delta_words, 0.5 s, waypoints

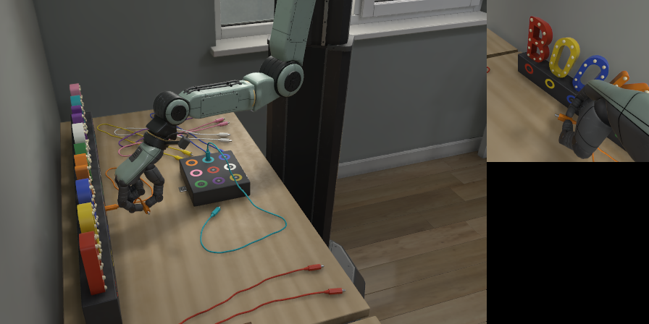R -252 746 962, 12 98 -13, -89 5 -45, 0, tips 22 42 128, 25 67 131, 8 54 75, -14 52 67. Base. Camera 840, 0 53 85, 100 1 0

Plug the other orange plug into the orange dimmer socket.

R right 20 up 60 away 50 tipaway 19 cw 6 tipleft 4 open 1t503519490i504482489m500499500r500499500
